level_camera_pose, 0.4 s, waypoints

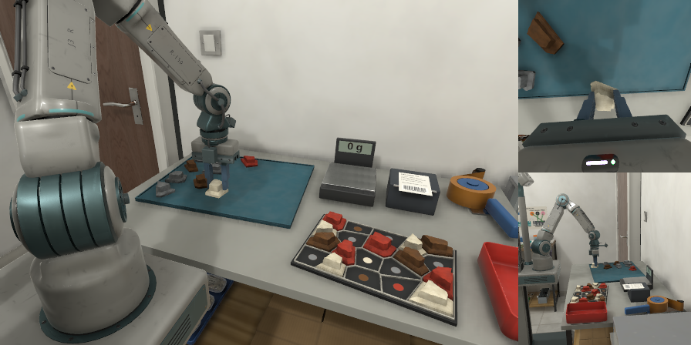R -113 373 718, -1 100 0, 96 0 -28, 32. Base. Camera 455, 0 43 90, 100 1 0
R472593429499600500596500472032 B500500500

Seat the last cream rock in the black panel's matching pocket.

R507590407500600500596500471000
